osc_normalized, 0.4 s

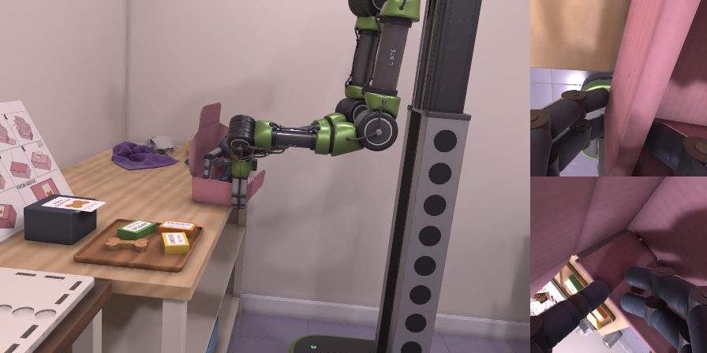R 528 98 73, 42 62 -66, -61 -35 -71, 11, tips 0 -17 144, 12 13 145, -12 8 145. L 435 127 18, 0 -11 -99, 0 -99 11, 2, tips 0 7 143, 12 -15 147, -12 -10 146. Base. Camera 310 1496 414, 4 -97 -22, -99 -6 8

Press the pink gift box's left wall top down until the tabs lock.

[-0.260, -0.285, 0.187, 0.032, 0.054, -0.055, 0.65, 0.000, -0.041, 0.008, 0.000, 0.034, 0.005, 0.000, 0.060, 0.008, -0.003, 0.002, 0.001, 0.000, 0.000, 0.000, 1.00, 0.000, 0.000, 0.000, 0.000, -0.012, 0.002, 0.000, 0.000, 0.000, 0.000, 0.000, 0.000]
